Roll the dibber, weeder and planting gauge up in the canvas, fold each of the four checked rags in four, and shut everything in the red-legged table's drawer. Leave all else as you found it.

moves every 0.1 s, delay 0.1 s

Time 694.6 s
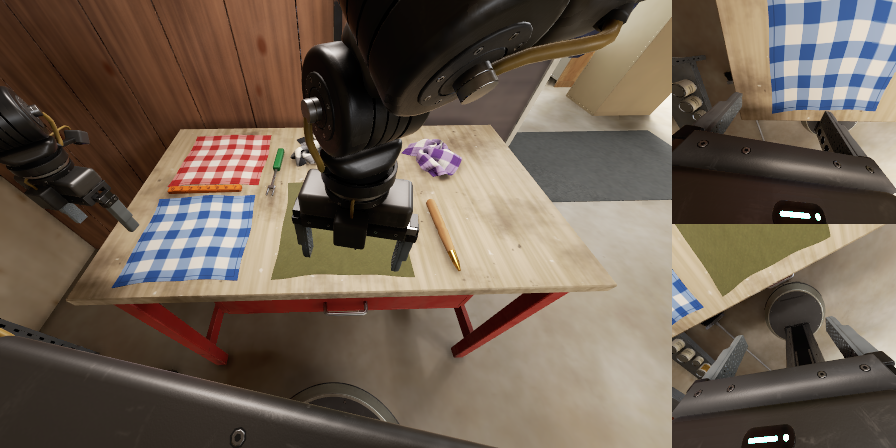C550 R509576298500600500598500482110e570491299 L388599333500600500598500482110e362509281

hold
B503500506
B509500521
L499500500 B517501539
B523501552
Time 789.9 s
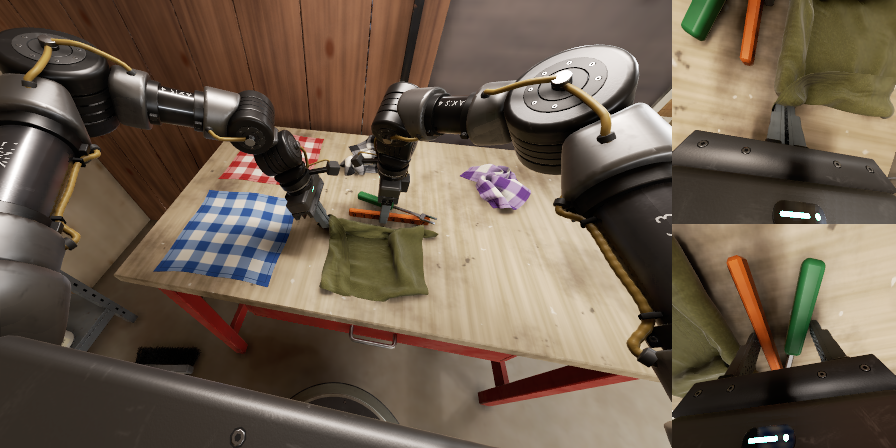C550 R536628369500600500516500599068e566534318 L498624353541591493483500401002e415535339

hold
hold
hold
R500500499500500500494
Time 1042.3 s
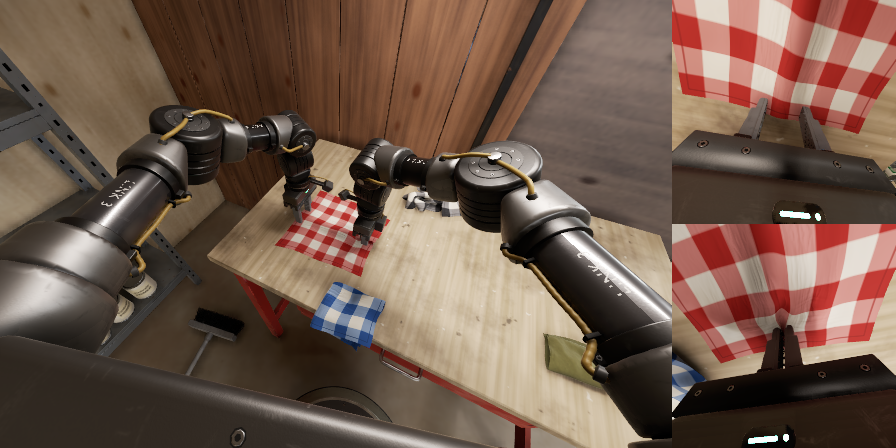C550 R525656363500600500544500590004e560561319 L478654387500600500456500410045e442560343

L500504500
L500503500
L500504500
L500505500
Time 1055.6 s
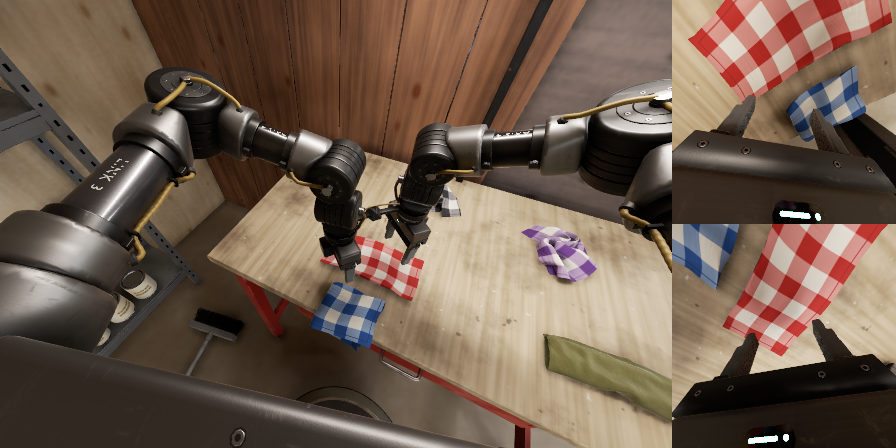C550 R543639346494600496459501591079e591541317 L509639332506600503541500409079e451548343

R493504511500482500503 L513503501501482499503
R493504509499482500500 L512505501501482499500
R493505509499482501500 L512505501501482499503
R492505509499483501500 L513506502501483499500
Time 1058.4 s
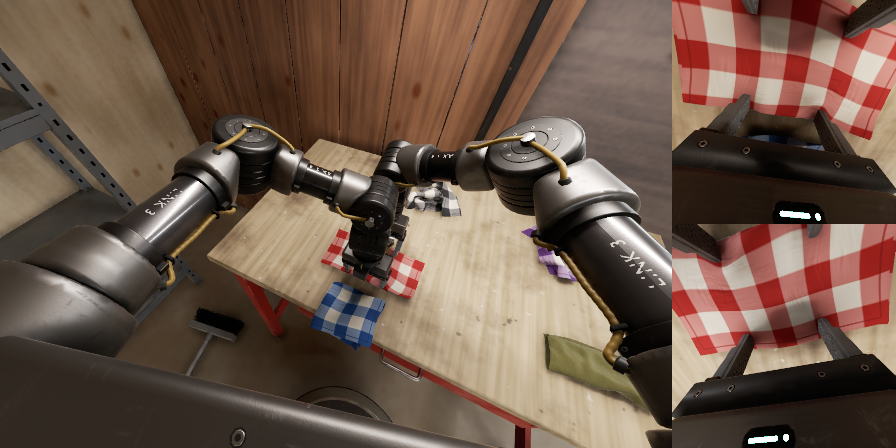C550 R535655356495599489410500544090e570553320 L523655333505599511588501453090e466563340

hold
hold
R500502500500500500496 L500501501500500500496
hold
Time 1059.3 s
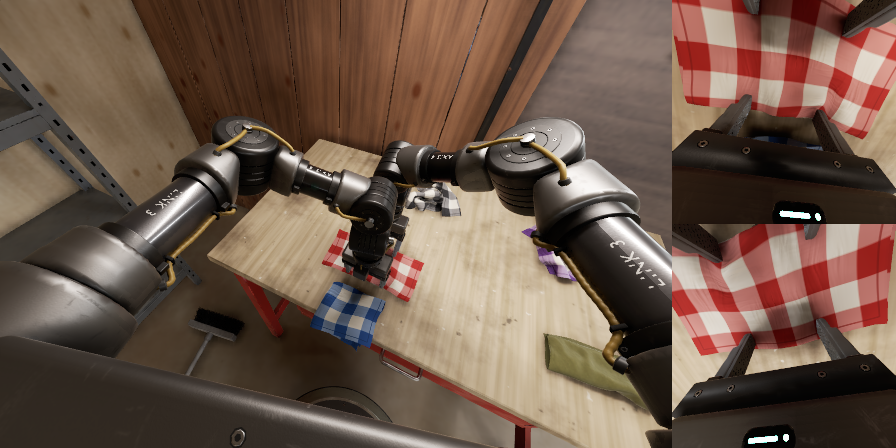C550 R534655356495599490410500544086e570554320 L523655333505599511588500453086e466563340

hold
hold
hold
R500502500500500500496 L500501500500500500495
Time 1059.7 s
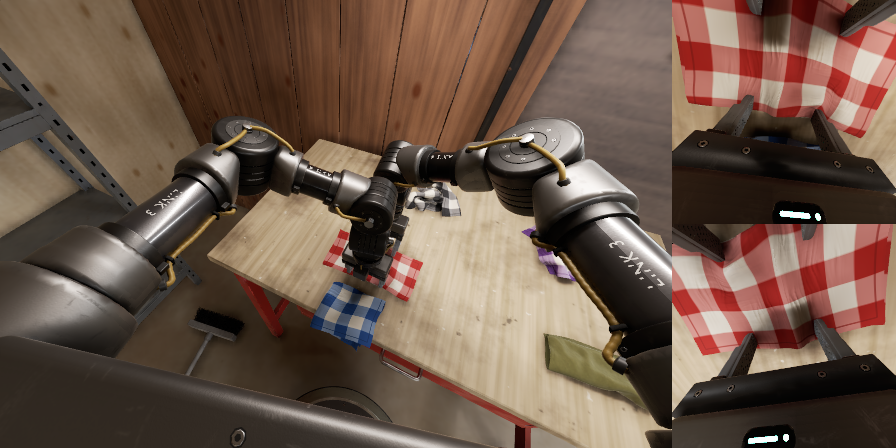C550 R535655356494599489410500544080e570554320 L523655333505599511588500453081e466563340

hold
hold
hold
R500502500500500500494 L499501501500500500495
hold
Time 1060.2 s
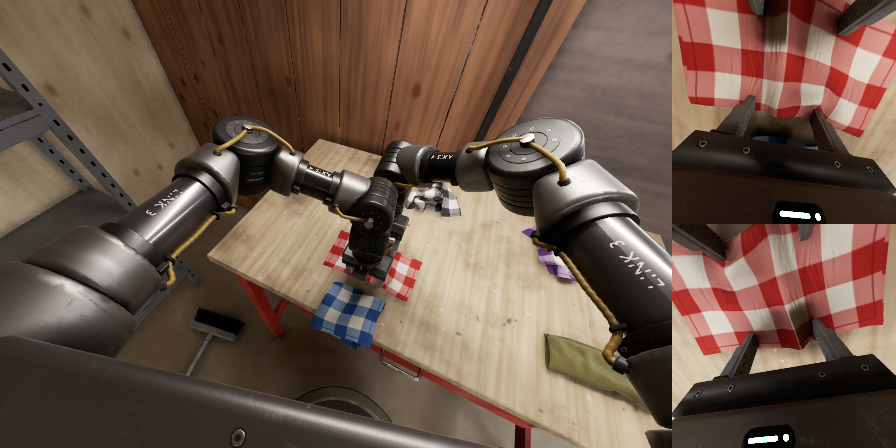C550 R534655357494599489410500544071e570554320 L523655333506599511588500453071e466563340

hold
L500501500
R501502500500500500495 L500501500500500500495
hold
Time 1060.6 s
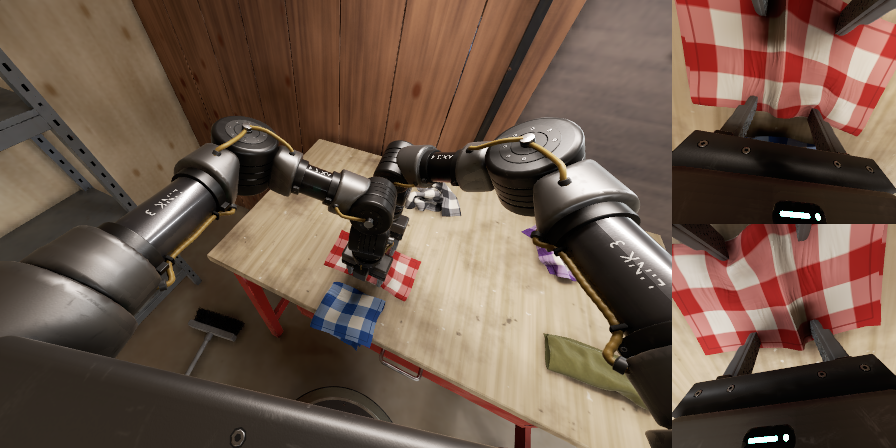C550 R535655356494599489410500544066e570554320 L523655333506599511588500453066e466563340

hold
hold
R500502500499500500495 L500501500499500500495
hold
hold
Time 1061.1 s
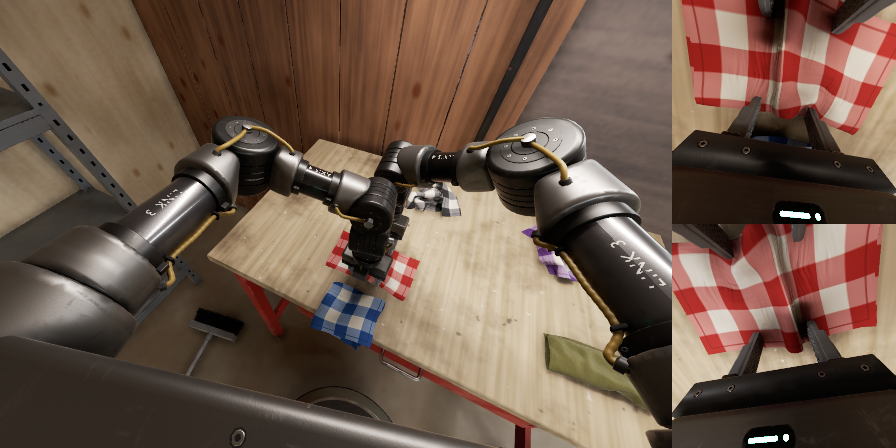C550 R534655357494599489410500544061e570554320 L523655333506599511588500453061e466563340

L500501501500500500500
R500502500500500500495 L500501501500500500495
hold
L500501500
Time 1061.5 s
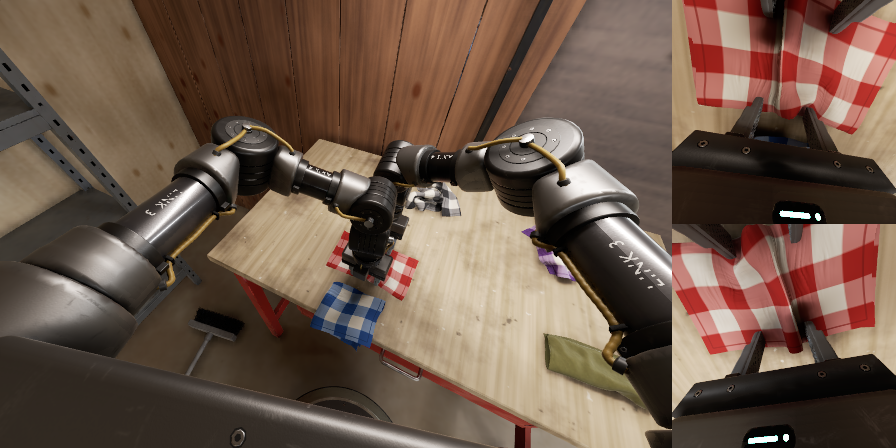C550 R534655357494599489410500544056e570554320 L523655333505599511588500453056e466563340

hold
R501502500500500500495 L500501500500500500495
hold
hold
hold
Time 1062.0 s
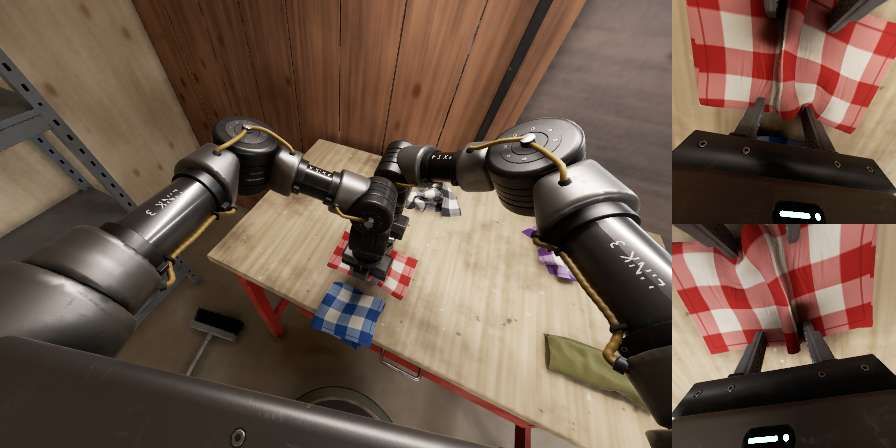C550 R535655357494599489410500544051e570554320 L523655333505599511588501453051e466563340

R500502500500500500497 L500501500500500500497
R500502500500500500496 L500501500500500500496
hold
hold
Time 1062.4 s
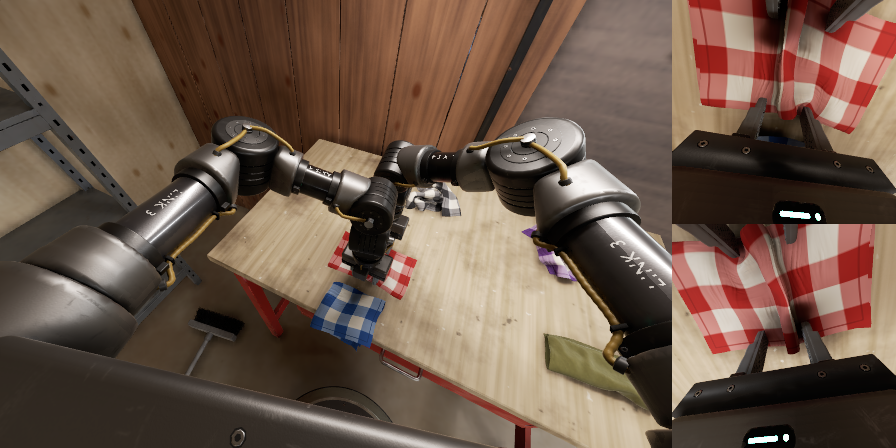C550 R534655357494599489410500544047e570554320 L523655333505599511588501453048e466563340

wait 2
R501502500500500500497 L500501500500500500497
R501502500500500500496 L500501500500500500496
hold
R500502500499500500503 L500501500499500500503
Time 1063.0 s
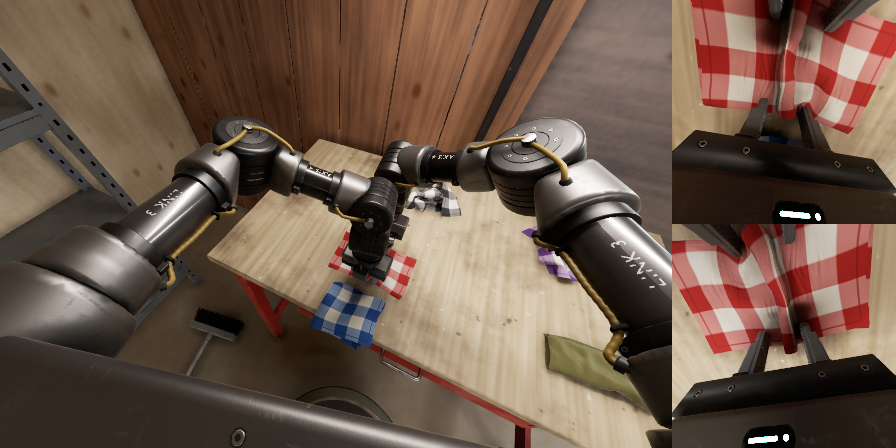C550 R535655356494599489410499544044e570554320 L523655333505599512588501453044e466563340

R500502500499500500497 L500501500499500500497
hold
hold
hold
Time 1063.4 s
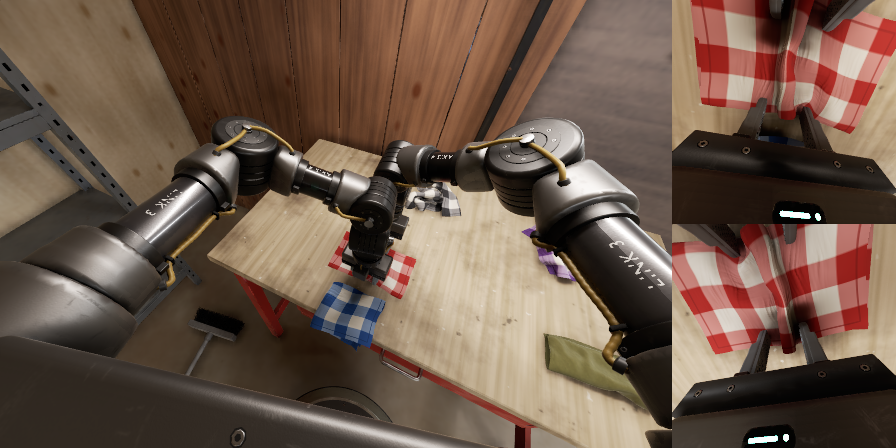C550 R534655357494599489410500544041e570554320 L523655333505599511588500453041e466563340

hold
hold
R501502500500500499493 L500501500500500500493
hold
hold
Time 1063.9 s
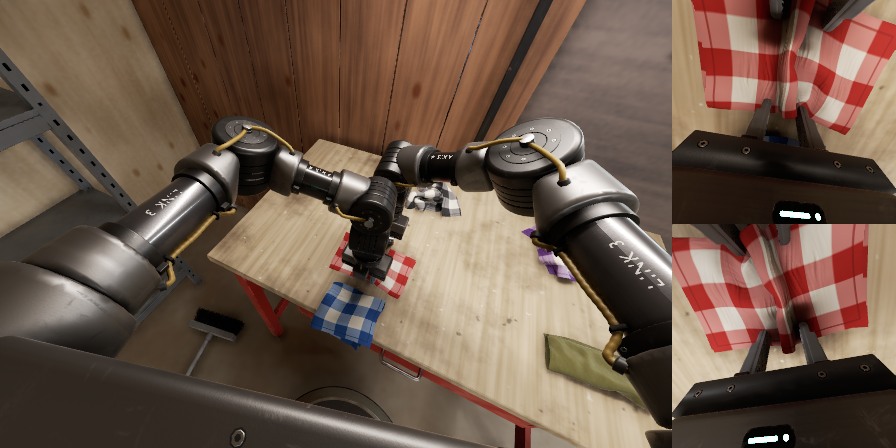C550 R534655357495599489410500544041e570554320 L523655333505599511588501453034e466563340

R501502500500500500500
R501502500500500500494 L501501500500500500495
hold
hold
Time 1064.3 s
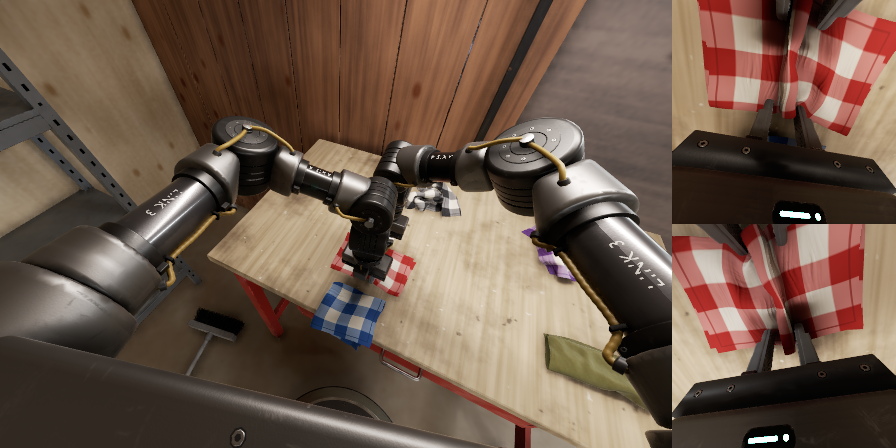C550 R534655357495599489410500544029e570554320 L523655333505599511588501453029e466563340

hold
R501502500500500500494 L500501500500500500493
hold
hold
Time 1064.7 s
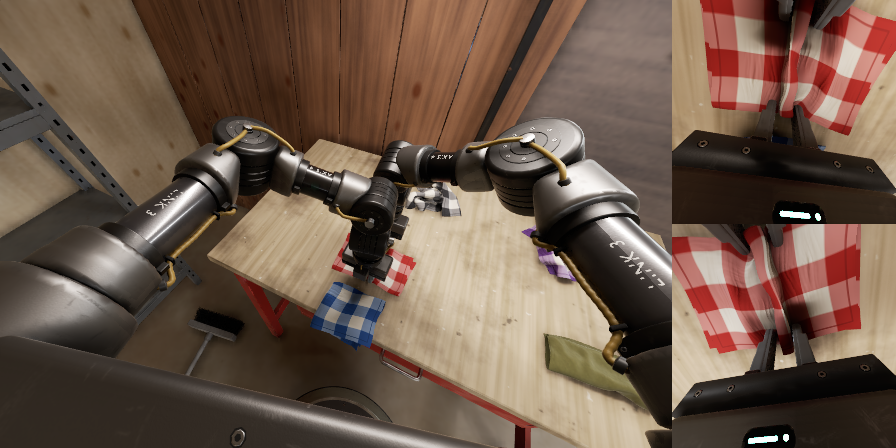C550 R534655357494599489410499544024e570554320 L523655333505599511588501453022e466563340

hold
R501502500499500500494 L500501500500500500495
hold
hold
hold
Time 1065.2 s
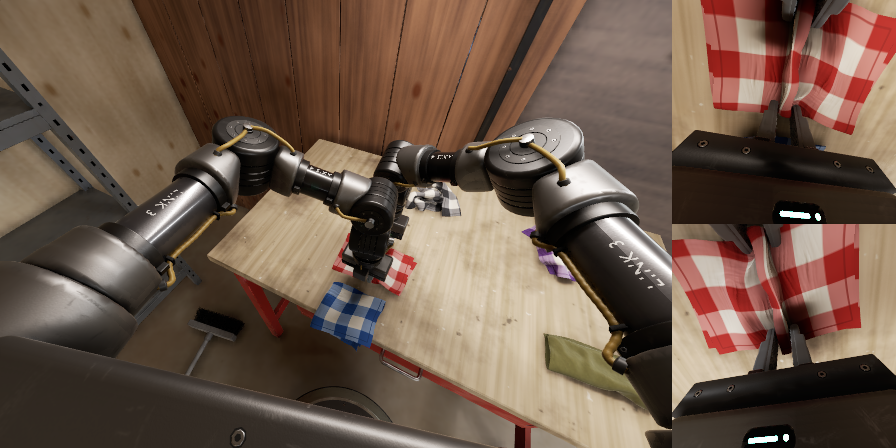C550 R534655357494599489410500544018e570554320 L523655333505599512588501453018e466563340

R501502500500500499493 L500501500499500500493
hold
hold
hold
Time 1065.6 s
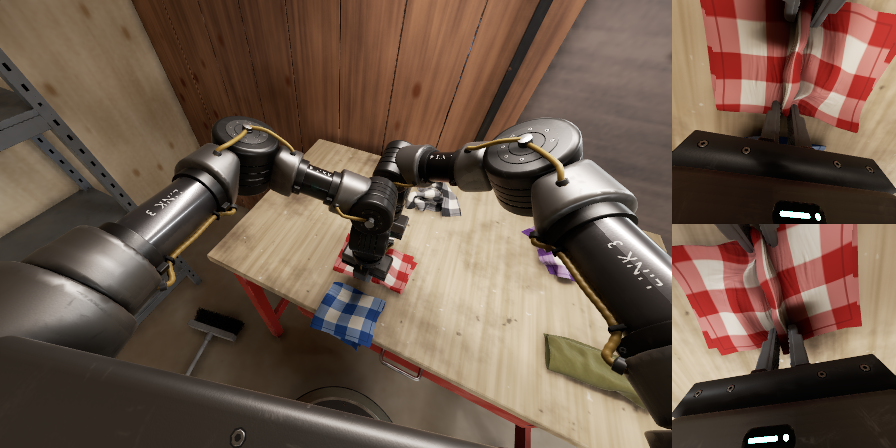C550 R534655357495599489410500544014e570554320 L523655333505599511588501453011e466563340

R501502499500500500493 L500501500500500500495
hold
hold
hold
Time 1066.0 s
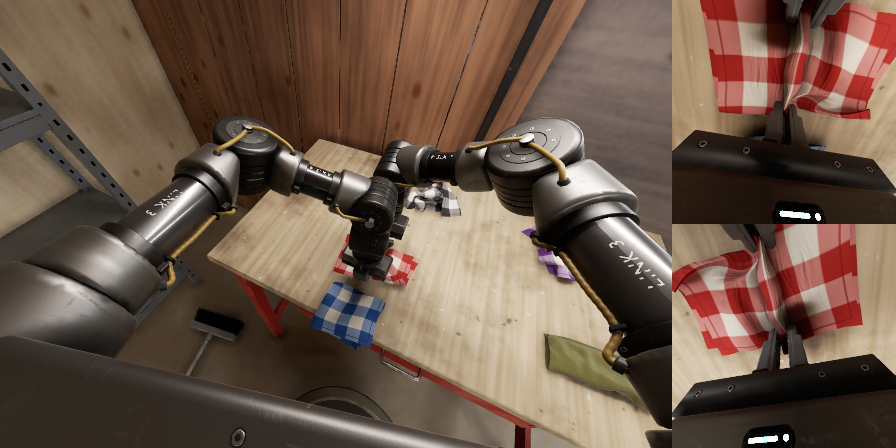C550 R534655356495599489410500544012e570554320 L523655333505599511588501453006e466563340

R501502500500500500494
L500501500500500500490
R501501500
L500501500
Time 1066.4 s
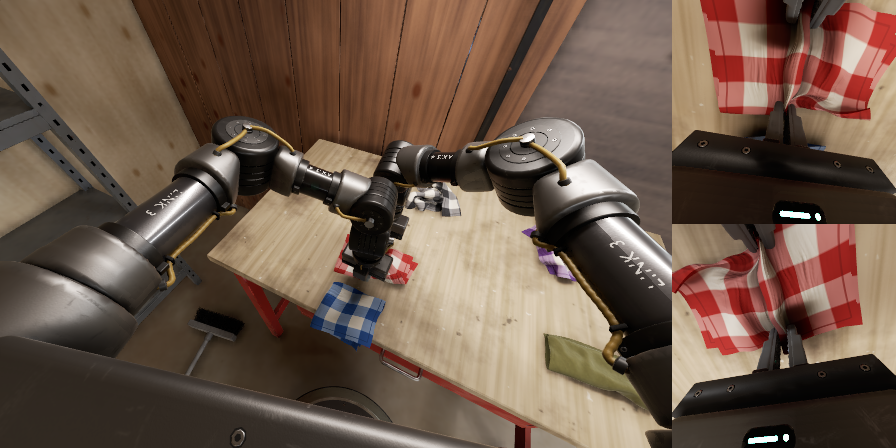C550 R534655356495599489410500544011e570554320 L523655333505599512588501453004e466563340

hold
hold
R501500500 L500499500
R501498500500501500500 L500498500
R501495500 L500494500
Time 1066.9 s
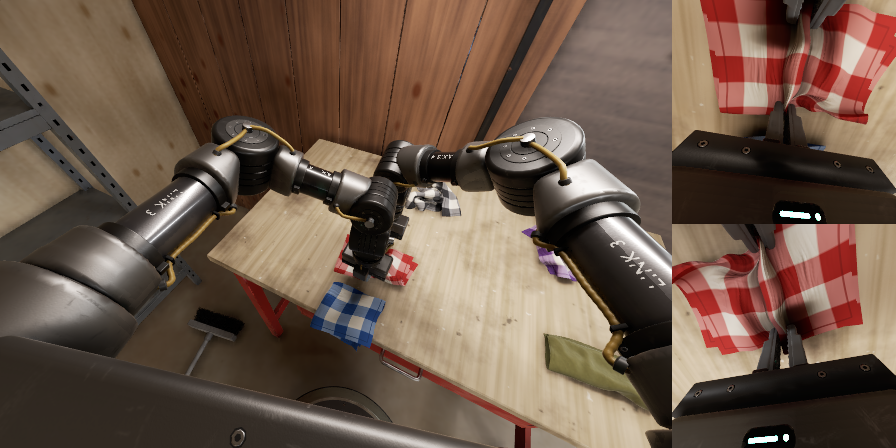C550 R535655356495599489410500544011e570553320 L523655333505599511588501453004e466562340

R501491500500501500500 L500491500500501500500
R500488500500501500500 L500488500500502500500
R500487499500502500500 L500487499500502500500e501486501
R500486500500502499500 L500486500500502500500e501485501
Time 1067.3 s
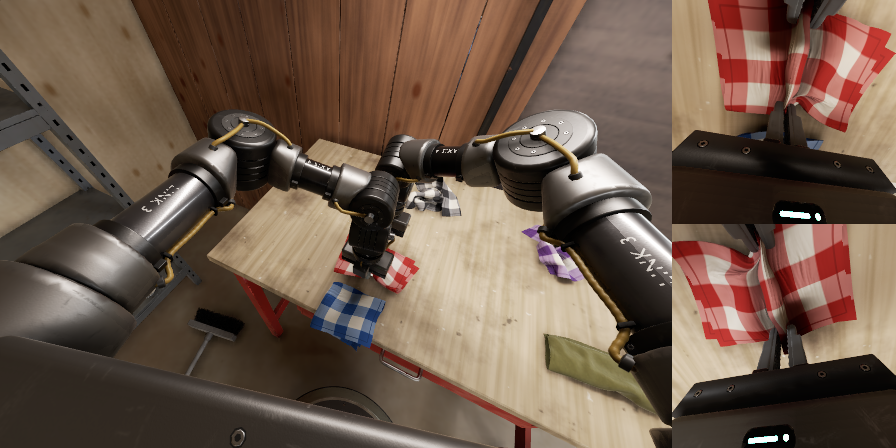C550 R535650356494599489411500546011e572550320 L523650333505599511587501451004e466559340

R501486500500502499500 L500486500500502500500e499490501
R501488499 L500488500500502500500e498492501
R501489500499501500500 L500489500
R501492500499501500500 L500492500
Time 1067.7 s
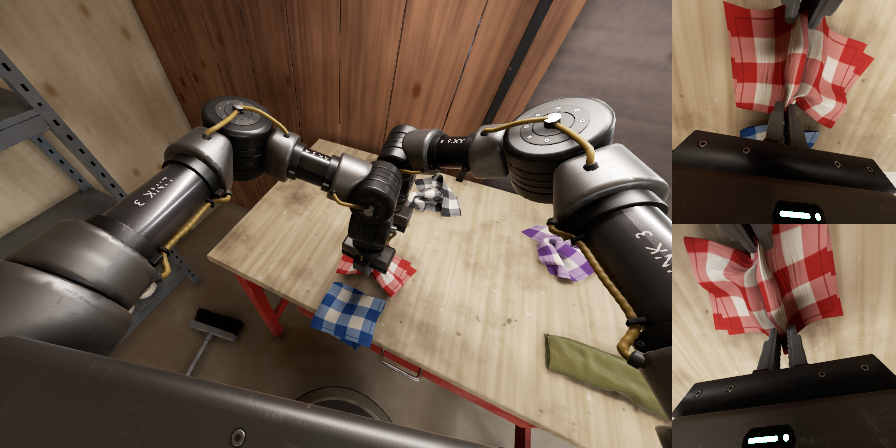C550 R535645356495599489412501548011e573546320 L523645333506599511586501449004e465555340

R500495500 L500495499500501501500
hold
hold
hold
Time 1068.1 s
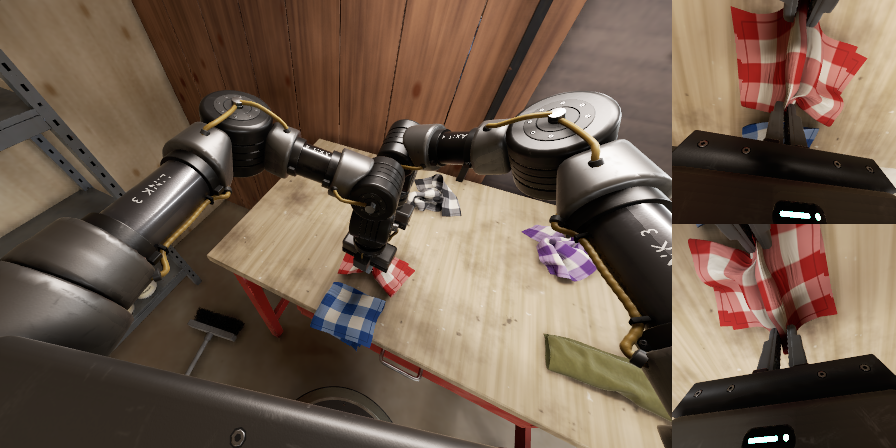C550 R535644356495599489412501548011e572546320 L523644333505599511586502449004e466554340

R500499500 L500499500
R501497499501501500500 L500497500
R501495499 L500494500500501499500
R501493499500501501500 L499493500e497489501
R501491499500502501500 L499491500500502500500e500484500
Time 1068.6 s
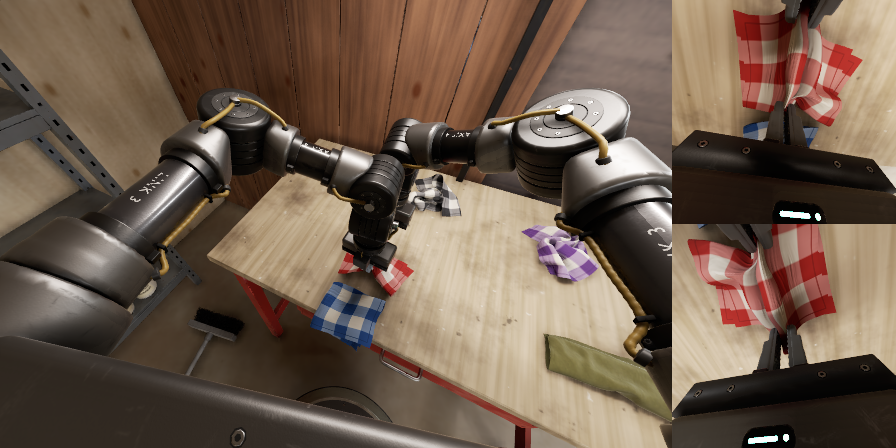C550 R535642356494599489413500549011e574544320 L523642333506599511585501448004e465552341

R501490499 L499490500499502500500e499483500
R502490498500502500500 L500489500499502500500e499486500
R502489499500502500500 L499489500500502500500
R501490499500502500500 L499491500500502499500
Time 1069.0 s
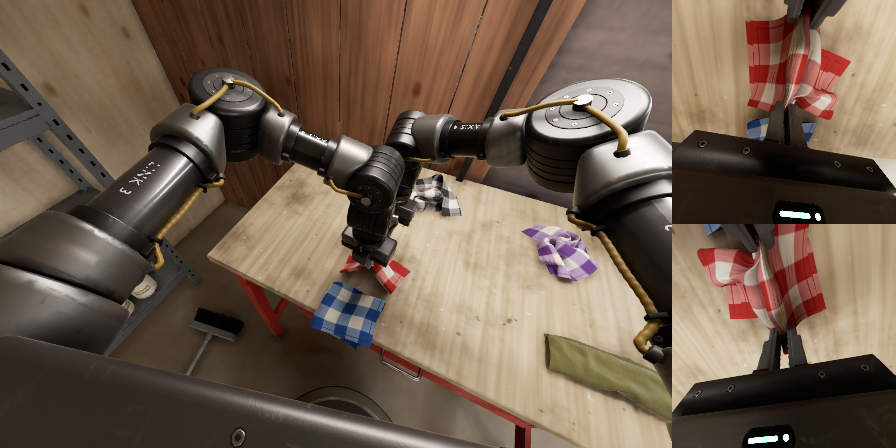C550 R536639356494599490415500552011e576542319 L523638333506599511584501446004e465546340

R500492499500502500500 L499493500
R500494500 L499494501500501500500
R501496500 L499496500
L500498500500501500500
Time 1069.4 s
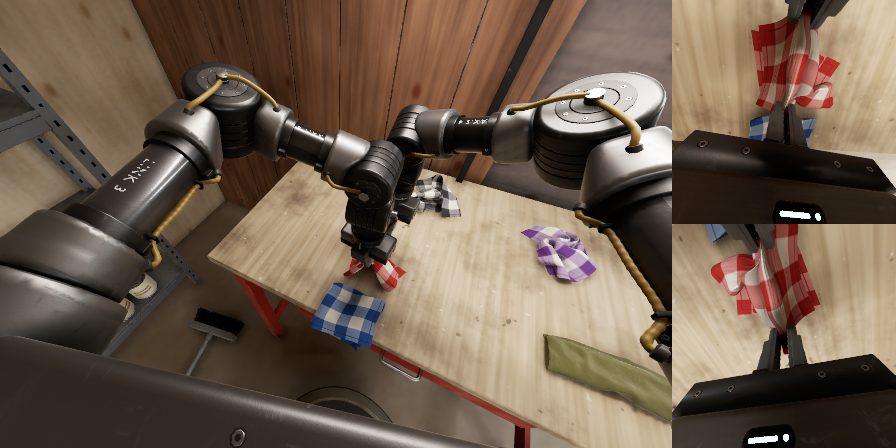C550 R536636355494599490416500553011e577540319 L522636333507599510583500444004e464545341

hold
hold
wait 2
R500501500 L500501499
R500503500 L500503499
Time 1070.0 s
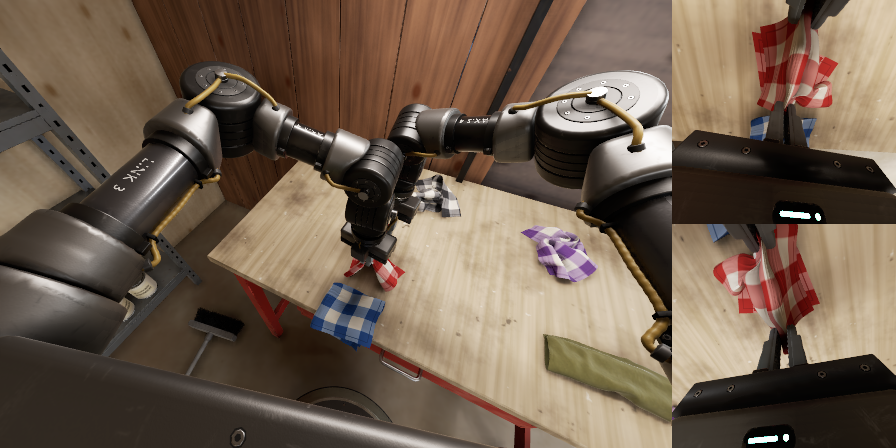C550 R536636355494599490416500554011e577540319 L522636334507599510583500444004e464545341

R499506500500499500500 L500505499500499500500
R499508500500498500500 L500508500500498500500
R499510501500498500500 L501510500
R499512501500498500500 L501512500500498501500
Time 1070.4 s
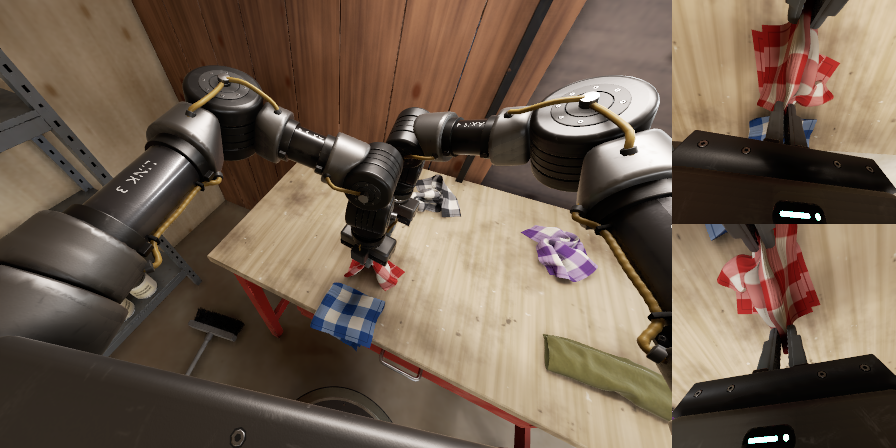C550 R536639355494599490415500552011e576542319 L522639333507599510584500446004e464547341

R498513501500497500500 L501513499500498501500
R498512501500497500500 L500513499501498500500
R498512501500497500500 L500512499501498500500
R498513501500498500500 L501512500500498500500
